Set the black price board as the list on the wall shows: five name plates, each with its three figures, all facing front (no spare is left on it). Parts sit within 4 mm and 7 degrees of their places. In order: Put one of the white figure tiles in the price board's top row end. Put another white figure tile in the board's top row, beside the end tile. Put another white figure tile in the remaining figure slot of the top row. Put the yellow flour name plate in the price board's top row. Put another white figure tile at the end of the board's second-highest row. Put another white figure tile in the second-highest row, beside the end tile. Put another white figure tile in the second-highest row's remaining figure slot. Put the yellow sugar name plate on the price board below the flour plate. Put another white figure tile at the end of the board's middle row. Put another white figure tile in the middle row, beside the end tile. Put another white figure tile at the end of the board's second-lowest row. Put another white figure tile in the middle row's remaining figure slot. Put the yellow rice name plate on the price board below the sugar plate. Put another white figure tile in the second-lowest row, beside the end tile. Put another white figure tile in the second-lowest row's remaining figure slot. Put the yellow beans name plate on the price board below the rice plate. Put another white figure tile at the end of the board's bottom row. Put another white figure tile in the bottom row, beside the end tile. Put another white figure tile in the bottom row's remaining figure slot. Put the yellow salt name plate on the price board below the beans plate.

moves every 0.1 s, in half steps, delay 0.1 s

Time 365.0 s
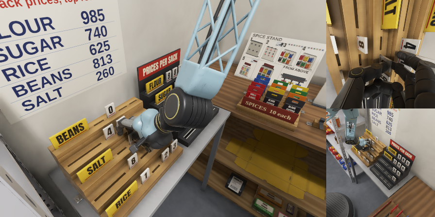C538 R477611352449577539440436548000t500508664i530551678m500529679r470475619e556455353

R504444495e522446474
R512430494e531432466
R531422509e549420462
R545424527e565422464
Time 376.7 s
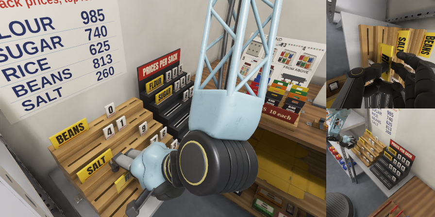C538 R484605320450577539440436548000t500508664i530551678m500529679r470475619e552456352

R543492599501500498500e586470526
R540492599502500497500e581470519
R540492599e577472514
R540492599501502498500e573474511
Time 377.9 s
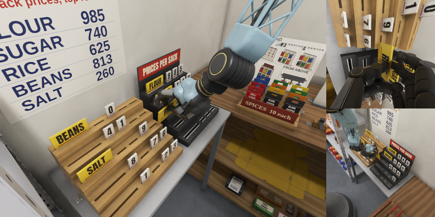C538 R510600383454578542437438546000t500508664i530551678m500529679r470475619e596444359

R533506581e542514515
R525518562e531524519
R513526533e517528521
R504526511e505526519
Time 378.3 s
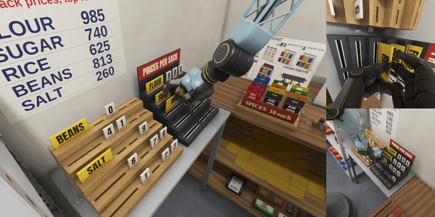C538 R516603399454578542437438546000t500508664i530551678m500529679r470475619e603448362

R500516500e499516512
Re499506504
R500500497
hold
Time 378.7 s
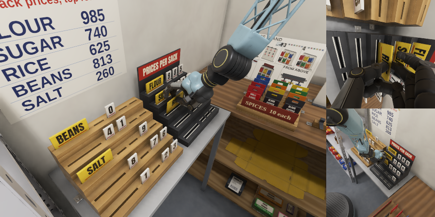C538 R516606399454578542437438546000t500508664i530551678m500529679r470475619e603450364

hold
hold
R497502500500500497500
R495504504495498494500
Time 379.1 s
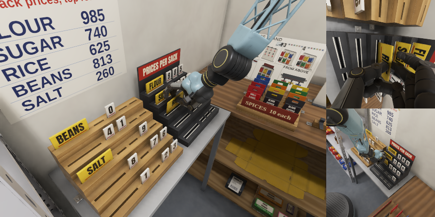C538 R516606399454578542437438546000t500508664i530551678m500529679r470475619e602450364

R492506504495498494500
R493506502
R496506502
R498508499
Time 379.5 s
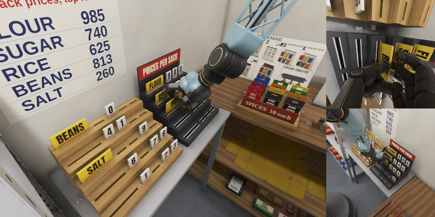C538 R515607400456581540435441547000t500508664i530551678m500529679r470475619e598449363

R496506495
R496504492
R496504495497500500500
R500506500496500502500
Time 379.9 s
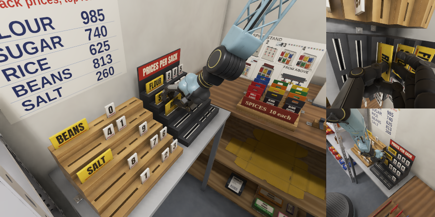C538 R514609399456581540435441548000t500508664i530551678m500529679r470475619e597450363

R502508504495500504500
R502510504495500504500
R500510503
R500508503498500503500
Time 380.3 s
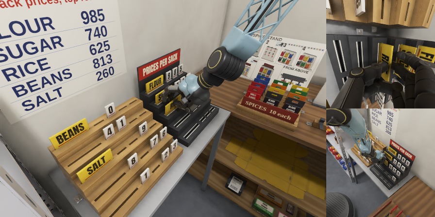C538 R514610399455581537436442550000t500508664i530551678m500529679r470475619e600453365

R500506503
R502504501
hold
hold
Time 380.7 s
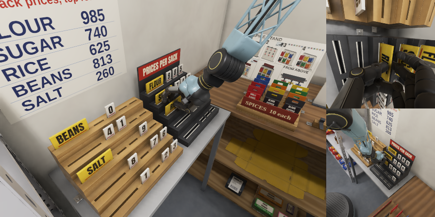C538 R514612400454581536436441550000t500508664i530551678m500529679r470475619e601454366

hold
Rt500501498m500504500
Rt500501497
Rm500504500
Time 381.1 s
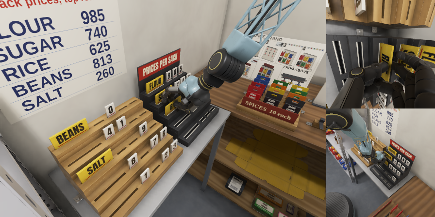C538 R514612400454581536436441550000t500509664i530551678m500531680r470475619e601454367

Rt500501498m500504500
Rt500501500
Rt500500501m500502499
Rm500502499
Rm500501499
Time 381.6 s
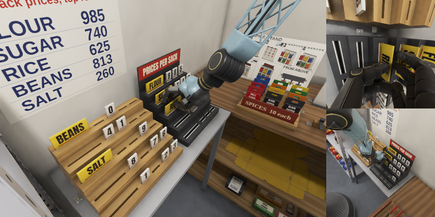C538 R514612400454581536436441550003t500509662i530551678m500536679r470475619e601454366

hold
hold
R500476500
R500452497
R497448480
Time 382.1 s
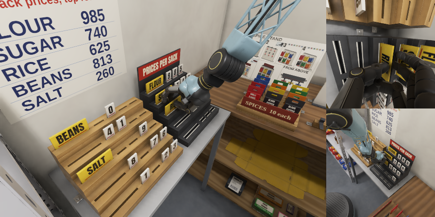C538 R514609400454581536436441550004t500509663i530551678m500536678r470475619e601450364

R489462459e492464474
R458474443
R430482434500500503500
R411488432
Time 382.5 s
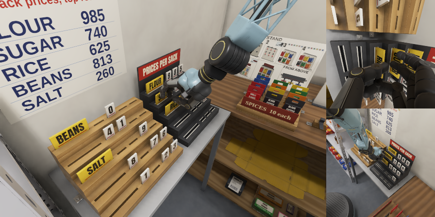C538 R509601391453581536437441550004t500509663i530551678m500536678r470475619e594444359

R411492432502500504500e423502486
R410492433504500505500e427506487
R412492434504500505500e427510487
R410492433504498505500e423508481
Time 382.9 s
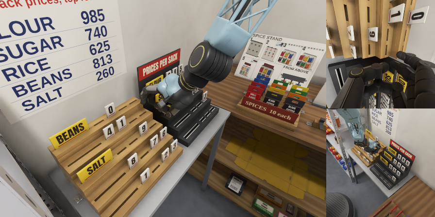C538 R490599376451578538439438549004t500509663i530551678m500536678r470475619e578444355

R412494435e424506477
R424494444502500501500e431506475
R439494455
R456498469
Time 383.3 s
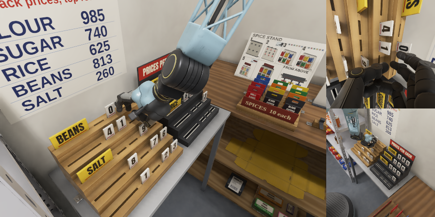C538 R471597363449577539440436548004t500509663i530551678m500536678r470475619e564445350

R473504479
R487504490
hold
hold
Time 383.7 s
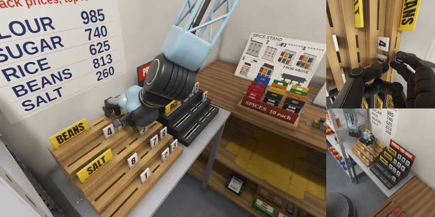C538 R467598360449577539440436548004t500509663i530551678m500536678r470475619e560446348

hold
hold
R500510500
R501518498
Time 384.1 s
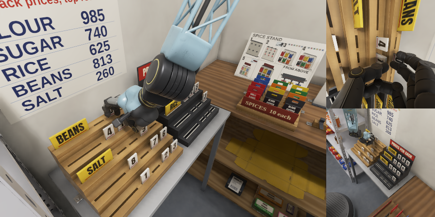C538 R467599360449577539440436548004t500509663i530551678m500536678r470475619e559446349

R500522500
R500522500
R499518502
R495512504
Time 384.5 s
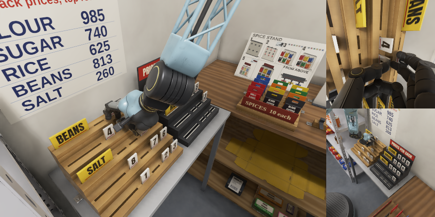C538 R467603360449577539440436548004t500509663i530551678m500536678r470475619e558450351

R496506502
hold
hold
Rm500495500
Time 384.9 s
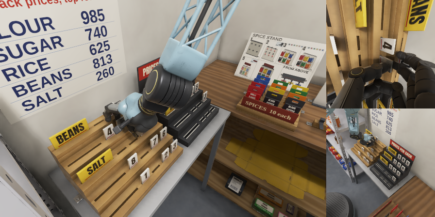C538 R466604360449577539440436548004t500509663i530551678m500536678r470475619e557451352

Rm500497501
Rm500497501
Rm500497501
Rm500496500
Rm500495500
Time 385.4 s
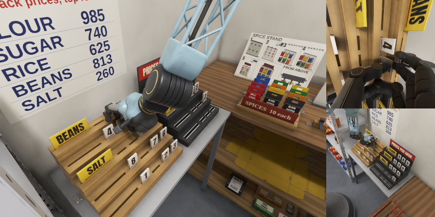C538 R466604360449577539440436548000t500509663i530551678m500532680r470475619e557451352

Rm500495499
Rt500499501m500494499
Rt500499502
hold
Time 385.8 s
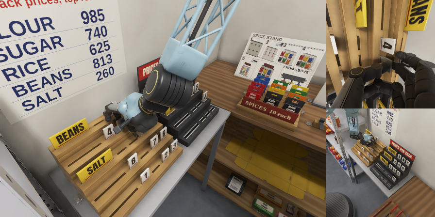C538 R466604360449577539440436548000t500509663i530551678m500530679r470475619e557451352

Rt500499502
hold
R500498500
R500484500e510490497
R500468500e514474488
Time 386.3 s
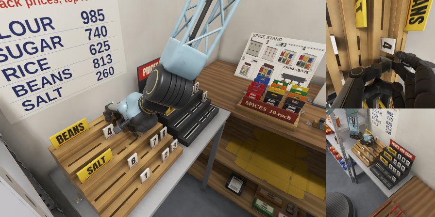C538 R466603360449577539440436548000t500508665i530551678m500529679r470475619e558450351

R508448496
R518434493
R539432505
R563444523
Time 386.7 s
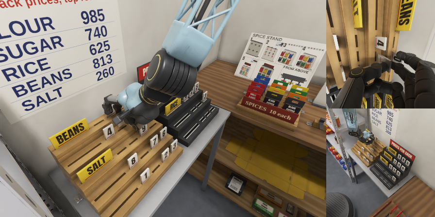C538 R469592359449577539440436548000t500508665i530551678m500529679r470475619e565438344

R580474544e578470507
R586502556501500498500e578498530
R586518561502500497500
R586522561505500496500
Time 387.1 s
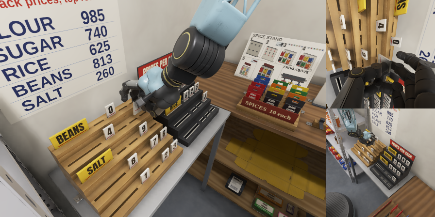C538 R488588371450577540439436547000t500508665i530551678m500529679r470475619e580435348

R586522559505500496500
R586522559505502494500
R585522560506502492500e554510519
R583522559508502493500e554514522
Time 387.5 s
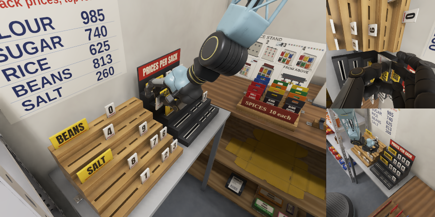C538 R504592382453577543437437545000t500508665i530551678m500529679r470475619e592437353

R585522560508500493500e551514519
R585522560506500492500e549512515
R583522559506502492500
R585520560508502493500
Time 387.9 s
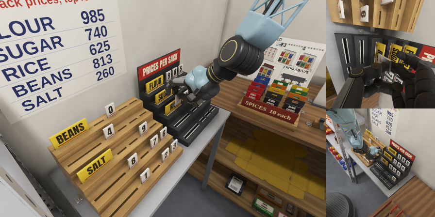C538 R522597395457577547434438542000t500508665i530551678m500529679r470475619e603440357

R588522560506502495500
R586524559505502496500
R582526561504500495500e569530518
R574532562502500497500e570536521
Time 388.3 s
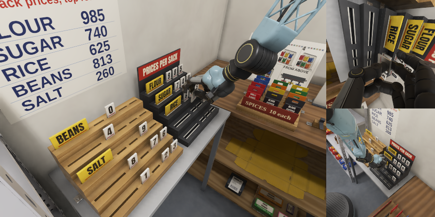C538 R541602408460577550432439540000t500508665i530551678m500529679r470475619e616445360

R551542549e546546525
R522548537
R499542522
R491532511
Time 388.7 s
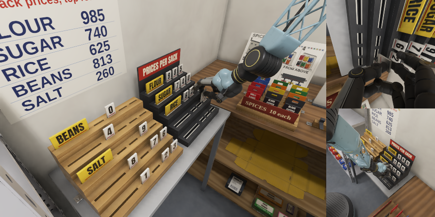C538 R549612418461577550432439540000t500508665i530551678m500529679r470475619e623454366

R495516504
hold
hold
hold
hold
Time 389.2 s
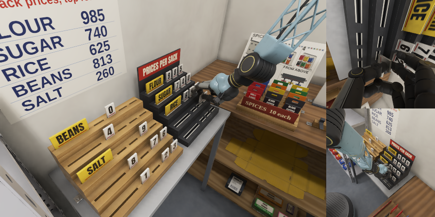C538 R549614418461577551432439540000t500508665i530551678m500529679r470475619e622456367

R497502500498500499500
R494504501496500495500
R490506503496502492500
R490508503
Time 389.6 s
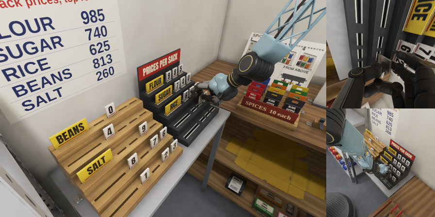C538 R547615419464579549430442541000t500508665i530551678m500529679r470475619e617455367

R494508501
R498506499
R498504496
R495504494
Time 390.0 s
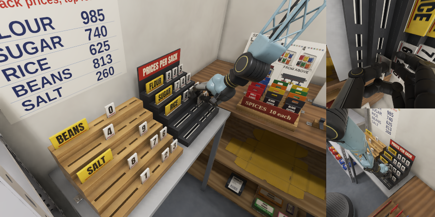C538 R547617418464579549430442542000t500508665i530551678m500529679r470475619e614456367

R498504496499500502500
R502506504492498507500
R505506509486498512500
R507506510483498512500
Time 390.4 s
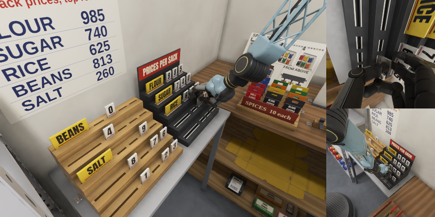C538 R547618419461580545432442544000t500508665i530551678m500529679r470475619e620458368

R507506508485498513500
R505508506487500510500
R504510505491500508500
R499508502
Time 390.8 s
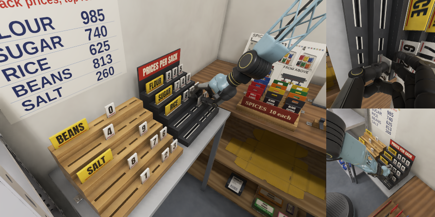C538 R547620420455581537436442550000t500508665i530551678m500529679r470475619e631464369

R502504501
R500502500499500502500
hold
R500500500
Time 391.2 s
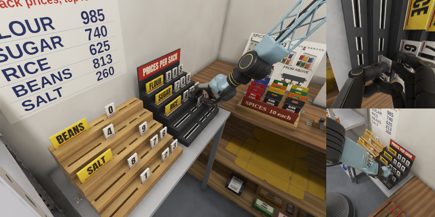C538 R547620421454581537437441550000t500508665i530551678m500529679r470475619e633465370

Rt500502497m500504500
Rt500502496
Rm500504500
Rm500504500
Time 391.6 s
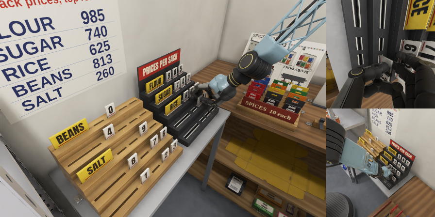C538 R548620420454581537437441550000t500510661i530551678m500533680r470475619e633465370

Rt500501500
Rt500500501m500503499
hold
Rt500499501
hold
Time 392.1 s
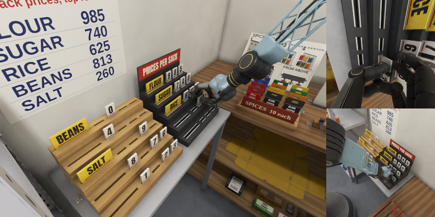C538 R548620420454581537437441550004t500510662i530551678m500536679r470475619e633465370

hold
R500476500
R498454496
R486450482
R472464464
